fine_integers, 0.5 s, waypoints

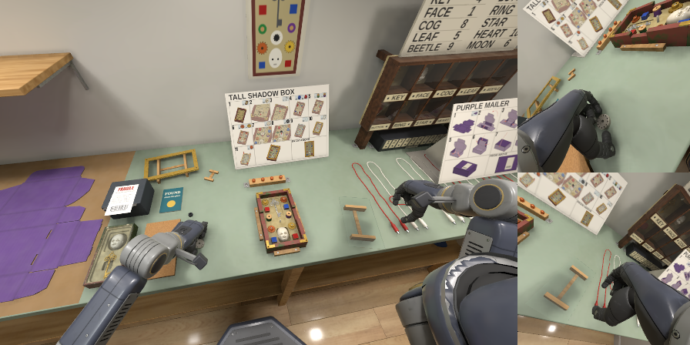R 341 -449 142, 0 0 -100, 98 -20 0, 24, tips 15 19 124, 15 74 125, 7 43 74, -10 40 66, -21 39 59. L 401 127 -4, 2 -1 -100, -91 42 -2, 23, tips 16 -21 106, 16 -73 108, 6 -44 74, -10 -40 66, -21 -39 60. Base. Camera 110 -14 619, 67 -11 -73, -17 -99 0
34058,-44946,14220,24284,19923,46,2400,1532,1942,12436,1508,7377,12520,664,4306,7373,-959,3997,6601,-2125,3885,5924,40110,12746,-394,-16933,26339,-219,2284,1617,-2065,10592,1646,-7327,10754,635,-4370,7402,-992,-4031,6630,-2141,-3917,5973,0,0,0

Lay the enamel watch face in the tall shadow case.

34049,-44948,14222,24284,19922,42,2412,1521,1967,12433,1511,7314,12528,664,4310,7387,-960,3998,6615,-2107,3886,5929,40082,12639,-436,-16929,26345,-220,1555,1717,-2565,10592,1747,-6824,10749,554,-4368,7418,-995,-4033,6653,-2119,-3918,5980,1,-1,0
